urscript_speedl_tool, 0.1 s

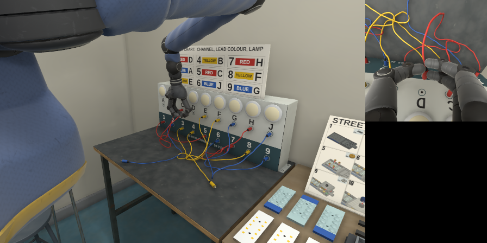R -15 343 1074, 10 99 11, -75 1 66, 0, tips 0 -13 159, 15 6 159, -15 12 161. Base. Camera 511, 0 33 94, 100 1 0

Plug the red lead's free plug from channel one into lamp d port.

speedl(in_tool([-0.123, -0.003, 0.019, -0.01, -0.04, 0.11]), a=5)
rq_move(255)
set_thumb([0.000, 0.000, 0.000])
set_index([0.000, 0.000, 0.000])
set_middle([0.000, 0.000, 0.000])
set_base([0.000, 0.000, 0.00])
